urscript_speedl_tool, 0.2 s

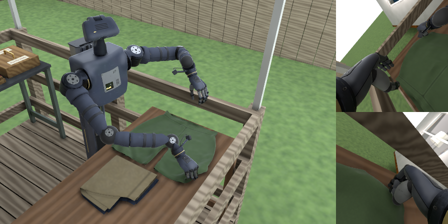R 149 1200 1077, 18 97 -19, 66 -26 -71, 0, tips 21 44 80, 18 48 125, 6 44 75, -10 40 66, -22 38 60. L 177 979 1462, 5 100 -7, -59 9 80, 50, tips 15 -14 124, 21 -79 125, 4 -80 126, -12 -80 122, -27 -81 109. Base. Camera 1224, 1 59 81, 100 -2 0

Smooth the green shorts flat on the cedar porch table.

speedl(in_tool([-0.002, -0.011, 0.002, 0.00, 0.00, 0.00]), a=5) # right
rq_move(255) # right
set_thumb([0.000, 0.000, 0.000]) # right
set_index([0.000, 0.000, 0.000]) # right
set_middle([0.000, 0.000, 0.000]) # right
set_ring([0.000, 0.000, 0.000]) # right
set_little([0.000, 0.000, 0.000]) # right
speedl(in_tool([0.000, 0.000, 0.000, 0.00, 0.00, 0.00]), a=5) # left
rq_move(122) # left
set_thumb([0.000, 0.000, 0.000]) # left
set_index([0.000, 0.000, 0.000]) # left
set_middle([0.000, 0.000, 0.000]) # left
set_ring([0.000, 0.000, 0.000]) # left
set_little([0.000, 0.000, 0.000]) # left
set_base([0.000, 0.000, 0.00])
